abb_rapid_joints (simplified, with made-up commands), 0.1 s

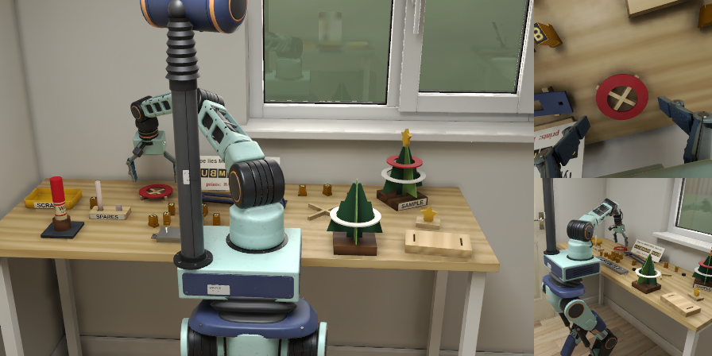R joints -27 69 27 42 -38 63 49, 654 404 855, 25 0 -97, -1 100 0, 134. Torso joints 330. Base. Camera -1332 -130 1658, 93 7 -37, 7 -100 -1
MoveAbsJ [-26.8,69.5,26.9,42.2,-37.9,62.9,49.3], v10, fine, tool0;
g_MoveTo 134.3;
Set_torso [330.0];
Set_base [0.0,0.0,0.0];

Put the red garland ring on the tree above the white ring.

MoveAbsJ [-26.9,69.8,26.8,42.5,-38.0,62.2,49.1], v20, fine, tool0;
Set_base [-0.2,-0.1,0.0];
